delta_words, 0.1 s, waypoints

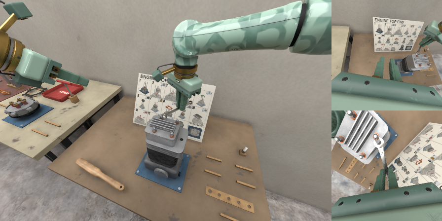R 55 284 350, 0 100 1, -56 -1 83, 10. L -235 164 312, 40 70 58, 82 0 -57, 15. Base. Head 0 41. Camera 569, 0 66 75, 100 0 0

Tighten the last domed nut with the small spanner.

R left 21 up 1 away 23 ccw 20 close 10 L away 1 tipnear 1 B500500500 E498500
